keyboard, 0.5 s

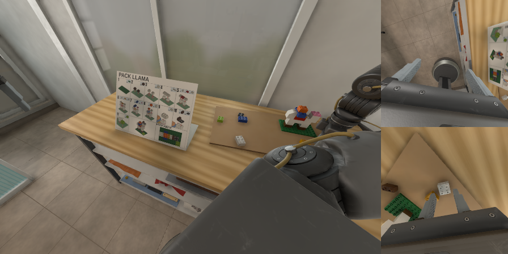R 530 419 339, 0 100 0, -70 0 -72, 42. L -484 187 243, 0 100 0, 78 0 63, 110. Base. Head -39 43. Camera 489, 0 68 73, 100 0 0

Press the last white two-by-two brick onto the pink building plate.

R> f28
